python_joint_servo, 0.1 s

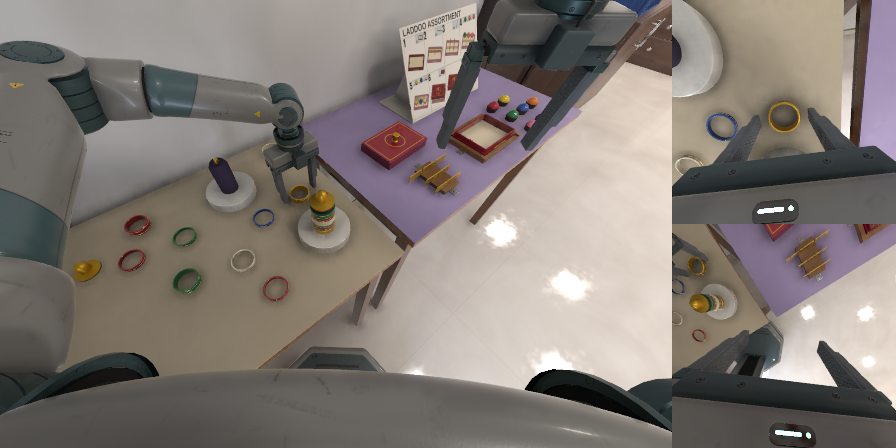R joints 118 48 -91 120 -64 98 -107, 470 -229 318, 0 0 -100, 0 -100 0, 128. L joints 94 28 -109 99 -90 73 -70, 610 127 26, 0 1 -100, 65 -76 0, 88. Torso joints 657. Base. Camera 127 2 570, 56 2 -83, 3 -100 0
right.servo_j([2.064, 0.844, -1.585, 2.096, -1.108, 1.708, -1.860])
right.gripper.move(0.128)
left.servo_j([1.639, 0.494, -1.906, 1.719, -1.562, 1.267, -1.224])
left.gripper.move(0.088)
torso.move(0.657)
base.move(0.000, 0.000, 0.000)

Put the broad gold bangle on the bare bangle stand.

right.servo_j([2.064, 0.844, -1.585, 2.096, -1.108, 1.708, -1.859])
left.servo_j([1.620, 0.492, -1.911, 1.715, -1.578, 1.253, -1.221])
base.move(0.000, 0.000, -0.001)
